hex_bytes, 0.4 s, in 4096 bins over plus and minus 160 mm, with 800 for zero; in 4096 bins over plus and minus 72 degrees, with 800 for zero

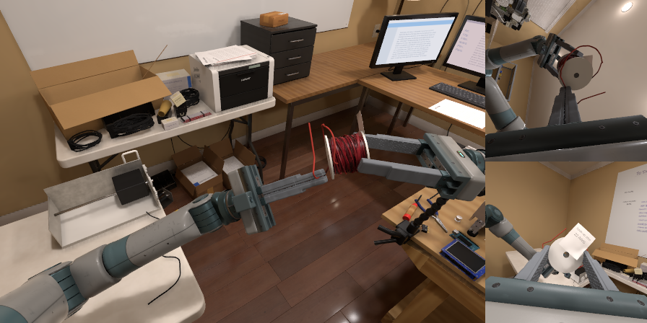R 212 283 372, -98 -6 18, 17 4 98, 73. L 133 315 340, 81 -56 -16, -31 -65 69, 1. Head 14 39. Camera 746, 0 63 77, 100 0 0

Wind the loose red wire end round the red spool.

8077CC80780F7FF7F480C7DB7AA80381F7E683AFFF800800
